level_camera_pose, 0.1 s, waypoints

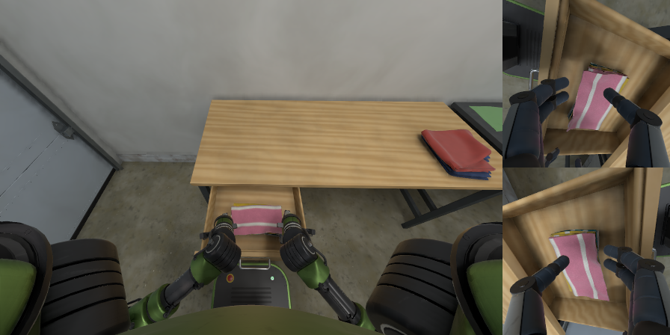R 137 710 196, 0 97 24, -13 24 -96, 50, tips 0 -34 145, 12 33 146, -12 33 147. L -89 698 178, 0 99 17, -21 -16 96, 51, tips 0 35 146, 12 -33 147, -12 -33 147. Base. Head 0 54. Camera 1534, 0 82 58, 100 0 0
R534677299500597524487524404050t500500500i500500500m500500500 L478675294500599517479484596051t500500500i500500500m500500500 B500500500 E500500

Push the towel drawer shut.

R534677297500597524487524404052i500500501 L478674293500598518479483596051 B404499500 E499500
